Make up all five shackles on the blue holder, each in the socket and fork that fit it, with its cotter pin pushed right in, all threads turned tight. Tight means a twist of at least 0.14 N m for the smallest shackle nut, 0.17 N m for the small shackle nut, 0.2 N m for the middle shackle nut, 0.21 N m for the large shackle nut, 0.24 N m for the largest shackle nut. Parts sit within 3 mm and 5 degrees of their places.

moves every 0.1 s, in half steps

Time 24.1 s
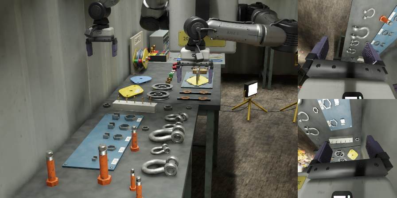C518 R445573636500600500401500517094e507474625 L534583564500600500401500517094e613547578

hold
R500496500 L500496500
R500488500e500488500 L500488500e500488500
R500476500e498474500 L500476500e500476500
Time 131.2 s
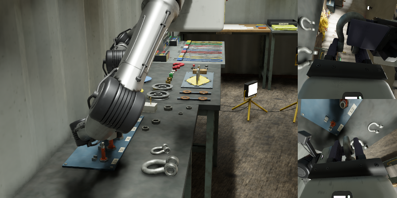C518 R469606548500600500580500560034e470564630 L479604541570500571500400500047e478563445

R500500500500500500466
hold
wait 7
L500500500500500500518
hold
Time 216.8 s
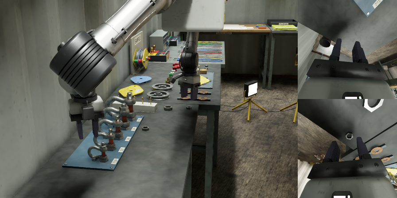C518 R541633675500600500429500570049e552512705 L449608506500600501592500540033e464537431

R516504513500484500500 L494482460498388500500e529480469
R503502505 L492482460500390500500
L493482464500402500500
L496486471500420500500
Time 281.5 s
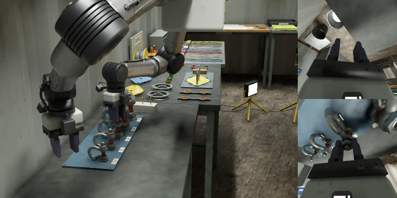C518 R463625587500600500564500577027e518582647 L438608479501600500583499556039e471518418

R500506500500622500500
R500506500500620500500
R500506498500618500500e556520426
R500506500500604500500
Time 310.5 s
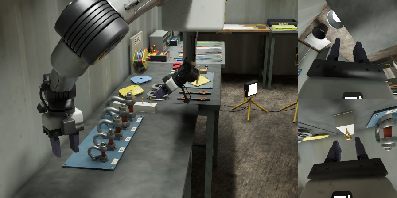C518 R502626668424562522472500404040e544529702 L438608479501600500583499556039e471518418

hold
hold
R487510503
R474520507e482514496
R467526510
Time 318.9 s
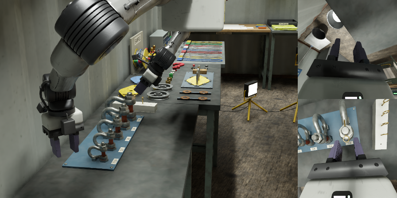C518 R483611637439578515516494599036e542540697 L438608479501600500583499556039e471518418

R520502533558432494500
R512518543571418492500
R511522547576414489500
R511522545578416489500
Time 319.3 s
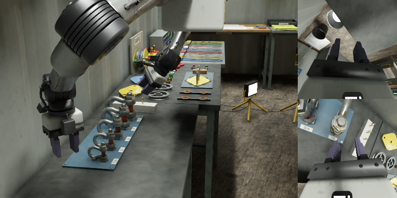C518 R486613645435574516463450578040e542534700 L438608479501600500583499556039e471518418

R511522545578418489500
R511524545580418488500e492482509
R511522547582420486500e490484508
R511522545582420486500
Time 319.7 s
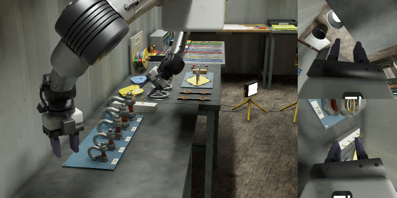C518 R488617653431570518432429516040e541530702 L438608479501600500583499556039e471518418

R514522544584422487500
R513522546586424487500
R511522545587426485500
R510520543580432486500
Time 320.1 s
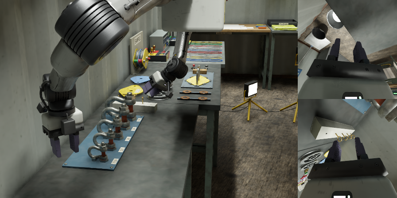C518 R491622663427565520439451438040e541528703 L438608479501600500583499556039e471518418

R509518537570442486500
R509514526555456489500
R505510517538470494500
R502506511521484496500
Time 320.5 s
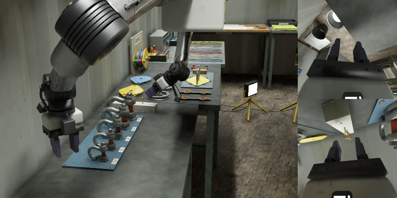C518 R493626670424562522470497405040e541528703 L438608479501600500583499556039e471518418

hold
hold
hold
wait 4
R489510504
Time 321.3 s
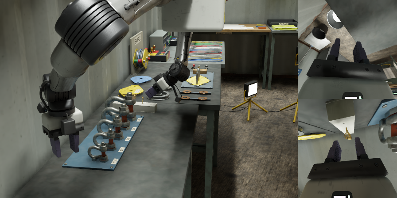C518 R493626671424562522472500404040e541528703 L438608479501600500583499556039e471518418

R476520507
R467526510e479518494
R467526510
R474522507
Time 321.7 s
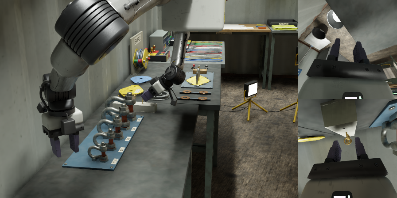C518 R487631673424562522472500404040e537532701 L438608479501600500583499556039e471518418

R483516505
R489508502
hold
hold
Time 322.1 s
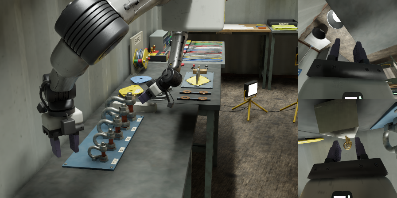C518 R484633673424562522472500404040e536534700 L438608479501600500583499556039e471518418

R502498500500500500460
hold
hold
hold
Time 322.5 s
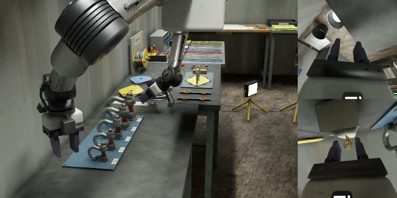C518 R484633673424562522472500404040e536533701 L438608479501600500583499556039e471518418

hold
hold
hold
hold
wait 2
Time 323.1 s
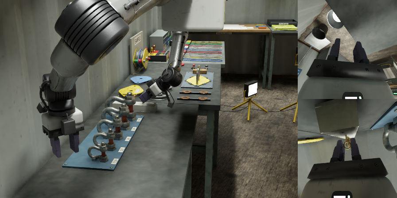C518 R484633673424562522472500404020e536533701 L438608479501600500583499556039e471518418

R500488500
R500474500
R500458502
R498446500
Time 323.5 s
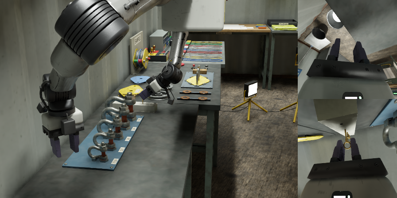C518 R484628673424562522472500404020e537530702 L438608479501600500583499556039e471518418

R500438500
R500434498498500502500
R502420492491506502500
R502410482481516504500
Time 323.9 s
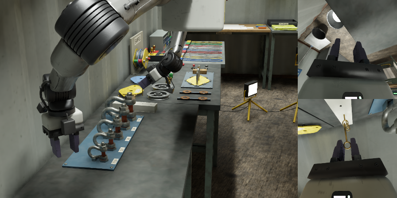C518 R484613672425562522470497405020e541518706 L438608479501600500583499556039e471518418

R503426464464530507500
R505454446445542511500
R504484429428558514500
R506506420418570514500
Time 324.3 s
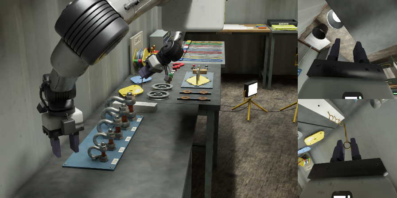C518 R485602662426565520446462425020e543515706 L438608479501600500583499556039e471518418

R508516412413576515500
R510520410413578515500e478576479
R510520412416580513500
R508518412416580513500
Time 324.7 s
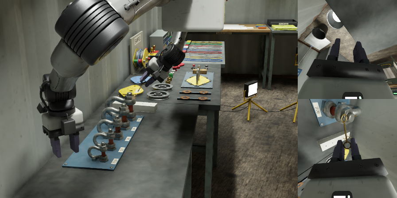C518 R487606644430569519429429500020e539531702 L438608479501600500583499556039e471518418

R510518412416582511500
R510518412418584512500
R508518412420586512500
R510518412420586510500
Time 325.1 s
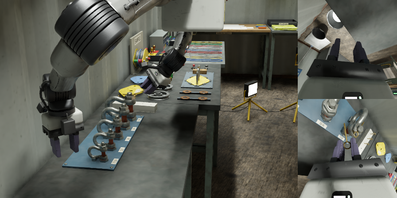C518 R489610625435574517460448575020e540549692 L438608479501600500583499556039e471518418

R510518412422588511500e524580431
R509520418427584509500e527572428
R507534438445564507500e527556438
R501548464467540503500e519536457
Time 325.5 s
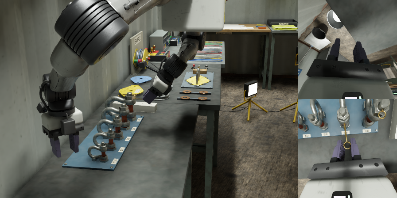C518 R491615608439578515516493599020e546564677 L438608479501600500583499556039e471518418

R486540487485518501500e500518478
R471524502494506501500e485508493
R465510509e479502502
R470504508
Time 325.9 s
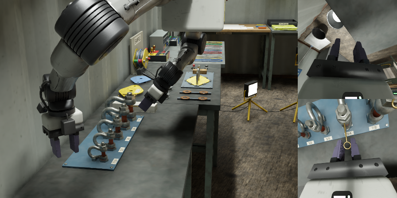C518 R486621607440579514524501597020e544567674 L438608479501600500583499556039e471518418

R483500505
hold
hold
R500500500
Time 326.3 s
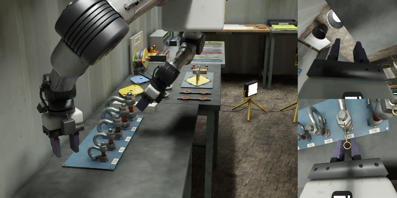C518 R484621608440579514524501597020e543567675 L438608479501600500583499556039e471518418

hold
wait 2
R496500501
R490500500
R487500502
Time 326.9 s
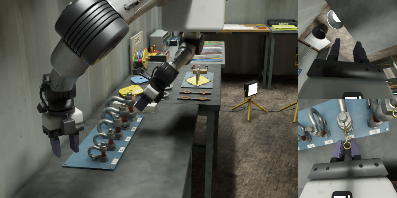C518 R483621608440579514524501597020e542567675 L438608479501600500583499556039e471518418

R489498502
R493498503
hold
hold
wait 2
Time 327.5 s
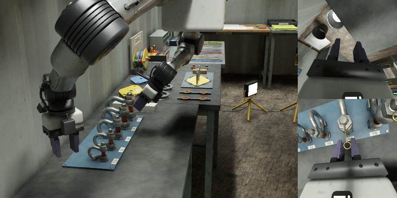C518 R481621608440579514524501597020e542567675 L438608479501600500583499556039e471518418

R491500502
R481500504
R474500505
R474500505
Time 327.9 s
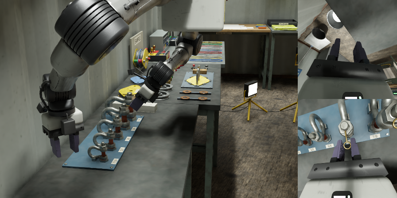C518 R478621609440579514524501597020e540567675 L438608479501600500583499556039e471518418

R472500507
R472500507
R481500504
R489500504
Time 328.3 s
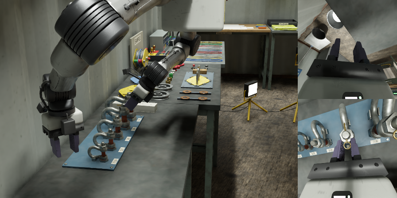C518 R473621610440579514524501597020e537567675 L438608479501600500583499556039e471518418

R493500503
hold
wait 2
R500500500500500500514
hold
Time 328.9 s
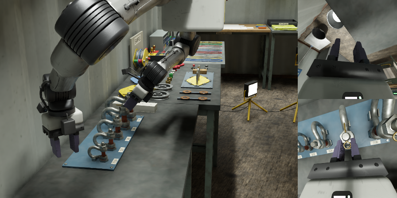C518 R472621611440579514524501597020e537567675 L438608479501600500583499556039e471518418

hold
hold
hold
hold
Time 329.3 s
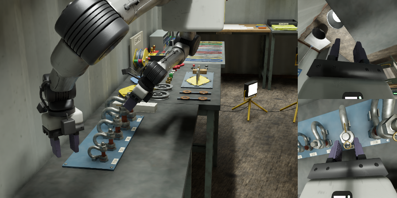C518 R472621611440579514524501597034e537567675 L438608479501600500583499556039e471518418

R507490497
R520474494e503494505
R531462500508492500506
R534458515519478498500
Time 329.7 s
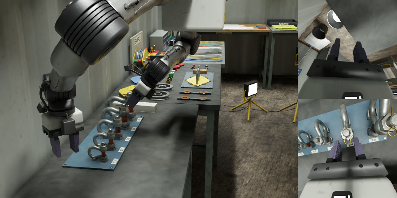C518 R476616610440578515522498598034e538566676 L438608479501600500583499556039e471518418

R527466536536456495500
R514480562557434493500
R505492577569420492500
R504496580573416491500e481424563
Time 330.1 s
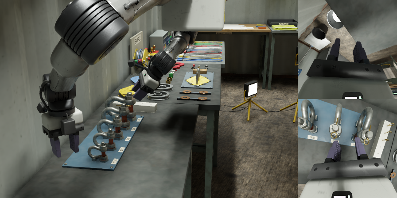C518 R480611621437576516479463590040e536554688 L438608479501600500583499556039e471518418

R506496581576416489500e484422556
R506496581578420489500e492426547
R506496581578420489500
R504498580578422487500
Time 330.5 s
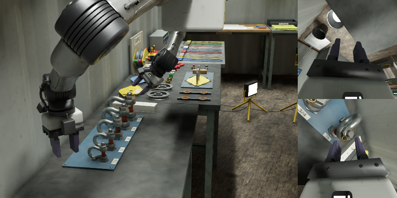C518 R481610638432571518435430531040e535538698 L438608479501600500583499556039e471518418

R504496582580422486500
R504496580582424486500
R506494581582426486500
R506496579582426486500
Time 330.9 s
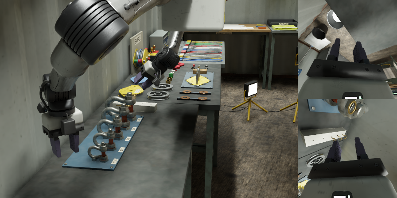C518 R482610654429567520431439461040e537525704 L438608479501600500583499556039e471518418

R505500577580430486500
R504510572576436487500
R504532558564448489500
R504562540544464493500
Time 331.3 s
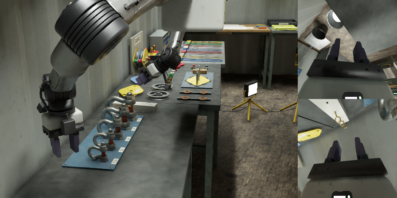C518 R483612671425563521464488407040e540518706 L438608479501600500583499556039e471518418

R502574521525480497500
R501566506e476546487
R502544502502500498500
hold
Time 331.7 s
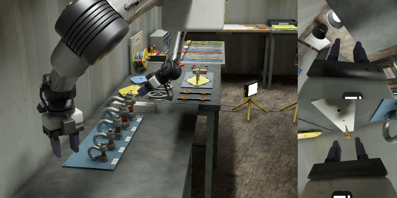C518 R483625674424561521473500404040e536527703 L438608479501600500583499556039e471518418

R500504500
R500500500
hold
hold
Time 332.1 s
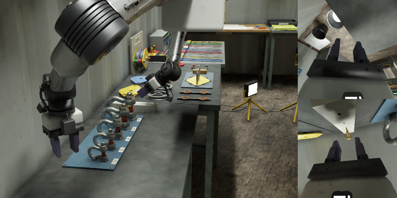C518 R483626674424562522472500404040e536528703 L438608479501600500583499556039e471518418

hold
hold
hold
hold
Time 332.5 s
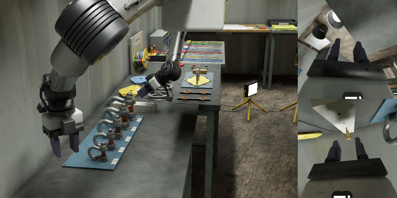C518 R483626674424562522472500404040e536528703 L438608479501600500583499556039e471518418

hold
hold
hold
hold
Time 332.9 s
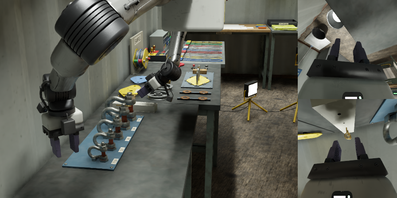C518 R483626674424562522472500404040e536528703 L438608479501600500583499556039e471518418

hold
hold
R487510503
R474520507
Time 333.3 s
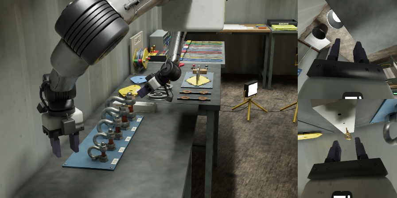C518 R482627674424562522472500404040e535528703 L438608479501600500583499556039e471518418

R468526508
R470526508
R474522507
R480516506
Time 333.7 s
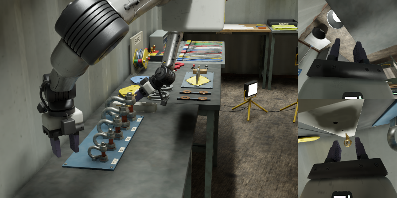C518 R476632675424562522472500404040e532533701 L438608479501600500583499556039e471518418

R491508504
hold
hold
R500500500500500500460
hold
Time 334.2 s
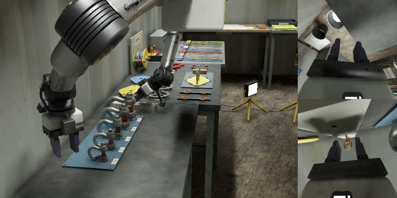C518 R475633676424562522472500404040e531533701 L438608479501600500583499556039e471518418

hold
hold
hold
hold
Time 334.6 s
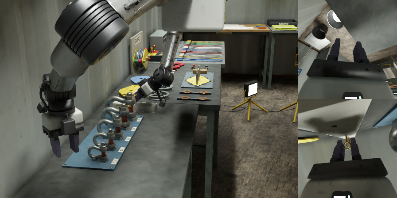C518 R475633676424562522472500404021e531533701 L438608479501600500583499556039e471518418

hold
hold
R500488500
R500474500
R500456500
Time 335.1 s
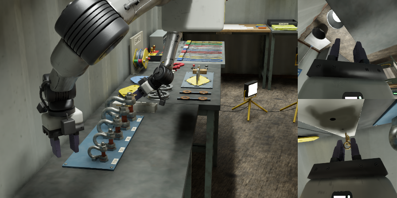C518 R475630676424562522472500404020e532532702 L438608479501600500583499556039e471518418

R500446500
R498446500
R498446500
R501426496498502502500
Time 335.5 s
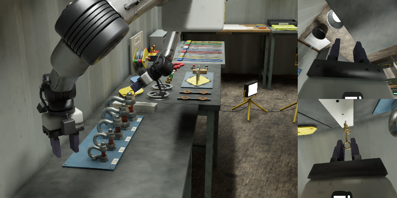C518 R474619676424562522472500404020e535523705 L438608479501600500583499556039e471518418

R502404490491506502500
R503404476481514504500
R505422458470524506500
R507450436455536509500
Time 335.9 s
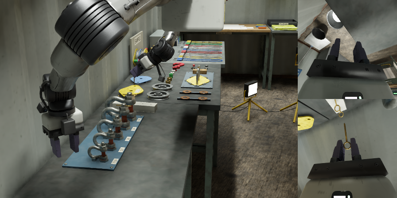C518 R475600671425563521463487408020e541511707 L438608479501600500583499556039e471518418

R508474420443546511500
R512500402430558512500e467558489
R513520388420568514500
R512530380416574513500
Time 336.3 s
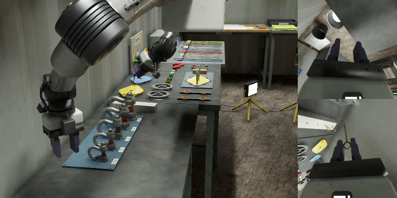C518 R477599651428566520435445447020e536522705 L438608479501600500583499556039e471518418

R517532379416576511500
R515532378418578512500
R515534378418578512500
R515534378418580512500
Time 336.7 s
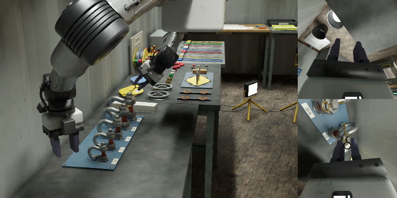C518 R481606625432571518434430527020e531548693 L438608479501600500583500556039e471518418

R516532381420582512500e513612405
R517532379422584511500e524606395
R515532378425584509500e538596385
R516532381425586509500e550584377
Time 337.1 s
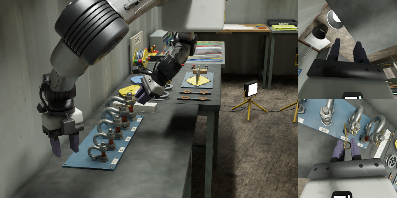C518 R484613600437576516476462589020e536570671 L438608479501600500583499556039e471518418

R515534389429582508500e553568380
R510544420450558506500e541544410
R501552455471534504500e523522448
R484542487e500508480
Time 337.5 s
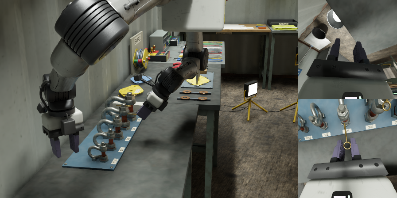C518 R486622582440578514521498598020e544581651 L438608479501600500583499556039e471518418

R471524502496504501500e484504497
R466508507
R470502508
R483500505
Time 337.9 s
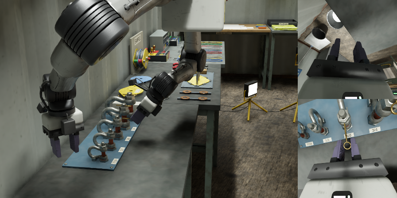C518 R479625583440578514523500597020e541582651 L438608479501600500583499556039e471518418

hold
hold
hold
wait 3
R496498499
